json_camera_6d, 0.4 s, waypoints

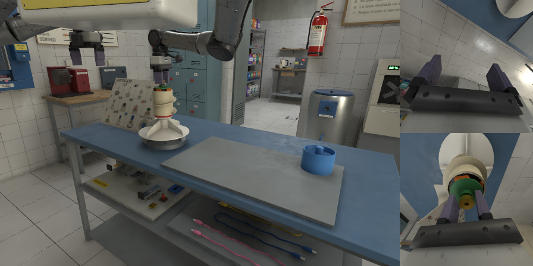R -169 -233 1004, 0 95 33, -39 30 -87, 36. L -418 -266 847, -1 95 33, 96 10 -27, 94. Base. Camera 404, 1 -95 -33
{"right": {"position": [-0.169, -0.233, 1.004], "rotation": [0.921, 0.130, -0.366, -0.389, 0.299, -0.872], "gripper": 0.036}, "left": {"position": [-0.418, -0.266, 0.847], "rotation": [0.292, -0.310, 0.905, 0.956, 0.101, -0.274], "gripper": 0.094}, "base": [0.000, 0.000, 0.000]}

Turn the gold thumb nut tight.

{"right": {"position": [-0.169, -0.234, 1.004], "rotation": [0.996, 0.033, -0.084, -0.090, 0.325, -0.942], "gripper": 0.036}, "left": {"position": [-0.418, -0.266, 0.847], "rotation": [0.292, -0.310, 0.905, 0.956, 0.101, -0.274], "gripper": 0.094}, "base": [0.000, 0.000, 0.000]}
